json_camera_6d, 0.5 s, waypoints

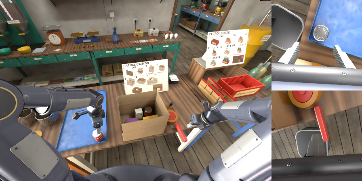R 326 213 664, -26 55 79, 96 18 19, 0. L -223 202 635, -16 75 65, -44 -64 63, 78. Base. Head 0 45. Camera 1593, 0 -71 -71
{"right": {"position": [0.326, 0.213, 0.664], "rotation": [0.042, -0.812, 0.582, 0.965, 0.184, 0.187], "gripper": 0.000}, "left": {"position": [-0.223, 0.202, 0.635], "rotation": [-0.885, 0.185, -0.427, -0.438, -0.639, 0.632], "gripper": 0.078}, "base": [0.000, 0.000, 0.000], "head": [0.000, 0.785]}

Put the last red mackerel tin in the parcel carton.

{"right": {"position": [0.326, 0.213, 0.664], "rotation": [0.042, -0.813, 0.581, 0.965, 0.184, 0.187], "gripper": 0.000}, "left": {"position": [-0.246, 0.236, 0.659], "rotation": [-0.868, 0.183, -0.461, -0.462, -0.635, 0.619], "gripper": 0.078}, "base": [0.000, 0.000, 0.000], "head": [-0.001, 0.785]}
